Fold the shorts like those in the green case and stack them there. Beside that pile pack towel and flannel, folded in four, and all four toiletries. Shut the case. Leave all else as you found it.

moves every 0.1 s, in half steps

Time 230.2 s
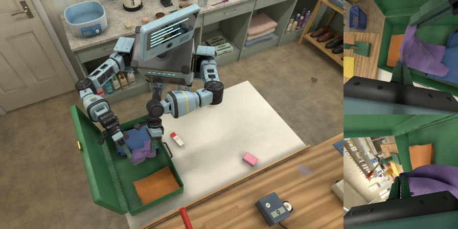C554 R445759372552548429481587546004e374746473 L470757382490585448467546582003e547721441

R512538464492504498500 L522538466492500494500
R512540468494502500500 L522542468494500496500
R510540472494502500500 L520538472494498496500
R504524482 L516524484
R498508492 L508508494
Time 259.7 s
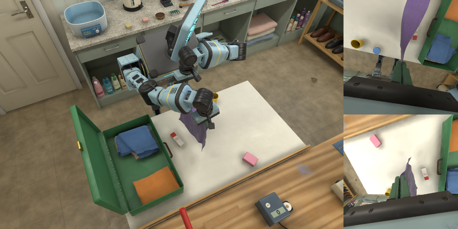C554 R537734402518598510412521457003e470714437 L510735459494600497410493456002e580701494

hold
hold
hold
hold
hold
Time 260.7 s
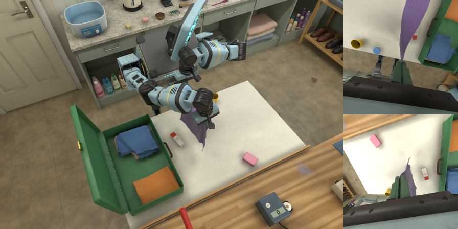C554 R537734402519598510412521457003e470714437 L510735459494600497410493456002e580701494

hold
hold
hold
hold
hold
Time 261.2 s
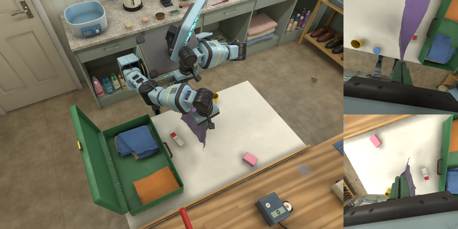C554 R537734402519598510412521457003e470714437 L510735459494600497410493456002e580701494

hold
hold
hold
hold
hold
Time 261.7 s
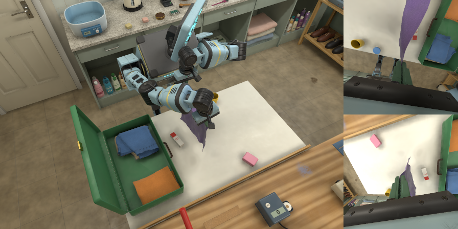C554 R537734402519598510412521457003e470714437 L510735459494600497410493456002e580701494

hold
hold
hold
R500504500 L500502500
R502518500 L502516500
R504532502500500498500 L504532502
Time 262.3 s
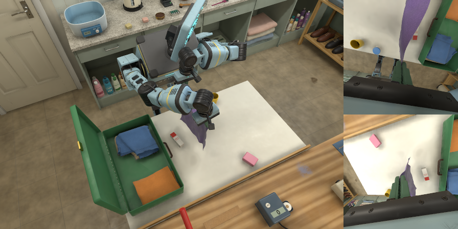C554 R538736402519598510412521457003e469715436 L510736459494600497410493456002e580702494

R508536502502500496500 L508538504502500498500
R512532504502500494500 L510534504
R516528508504500494500 L516528508502500496500
R522524510504500492500 L522524512502500494500
R530522514504500490500 L530522514504500494500
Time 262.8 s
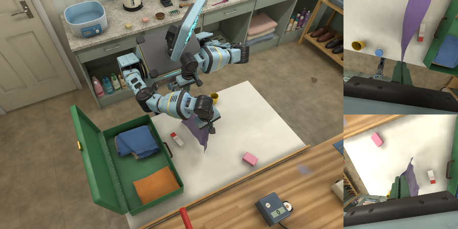C554 R542745404525596512414527458003e466721432 L514745461497600499410497456002e584706494

R536518518506502490500 L536520516504500492500
R540518520506500488500 L542518518504500490500
R542518520506500488500 L542518520504500490500
R542520520506500488500e512514500 L542520520506500490500
R540522518506500488500e506512500 L540522520506500490500
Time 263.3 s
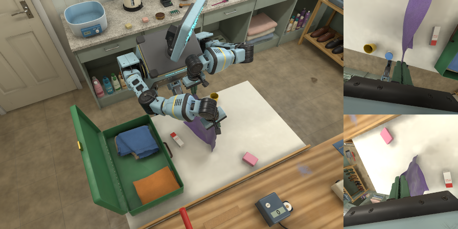C554 R553750410535592517417539460003e469725432 L525750466506600503410507456002e591707497

R538526516504500488500e504516498 L536526518504500492500
R534528516504500490500e508526496 L534530516504500492500e520506512
R534530516506500490500e506530498 L534532516506500490500
R534534516506500488500 L534534516506500490500
R532540514506500490500 L532538516504500490500
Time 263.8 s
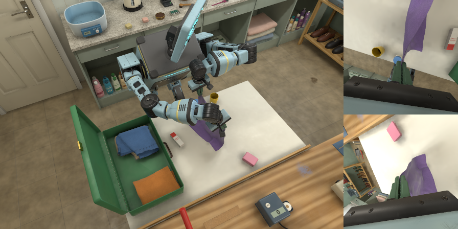C554 R562758414543588521421548461003e471732431 L534758470513599507411515457002e597711500

R532536514504500490500 L532538514504500490500
R532542516504502490500 L532542514504500490500
R532544514506502490500 L532544514506500490500
R532546512506500490500 L530546514506500490500
R528544512504500490500 L528544514504500492500
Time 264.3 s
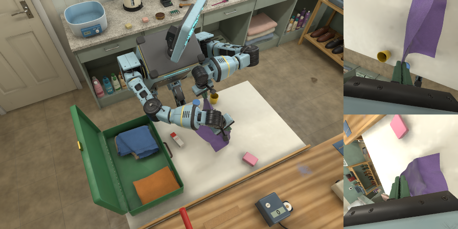C554 R570770417550583525425556464003e473741431 L543770474522597511413525458002e601716501

R518528508502500492500 L518528510502500494500
hold
hold
hold
R500500500
